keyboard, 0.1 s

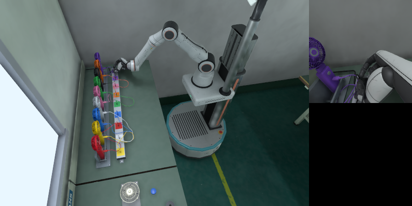R -377 1089 1302, -77 64 0, 0 -1 100, 1, tips 23 51 154, 28 82 157, 9 64 89, -15 61 79, -31 59 72. Base. Camera 1137, -1 77 64, 100 1 0

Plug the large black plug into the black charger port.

> x1
